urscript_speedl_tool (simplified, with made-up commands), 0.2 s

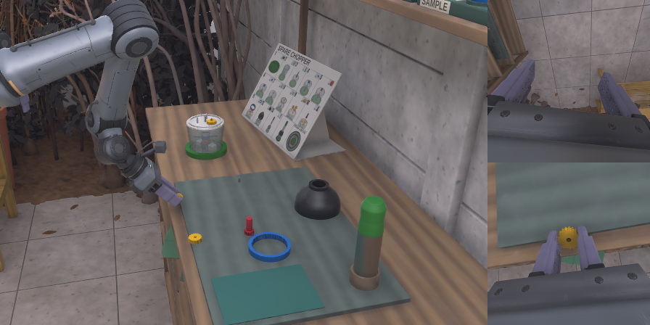R -180 678 1158, 66 73 17, 24 1 -97, 28. L -746 576 1545, 0 100 0, -100 0 3, 94. Base. Camera 716, 0 45 89, 100 0 0

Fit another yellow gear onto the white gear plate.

right: speedl(in_tool([0.066, -0.053, -0.080, 0.07, -0.35, -0.06]), a=5)
right: rq_move(188)
left: speedl(in_tool([0.000, 0.000, 0.000, 0.00, 0.00, 0.00]), a=5)
left: rq_move(0)
set_base([0.000, 0.000, 0.00])
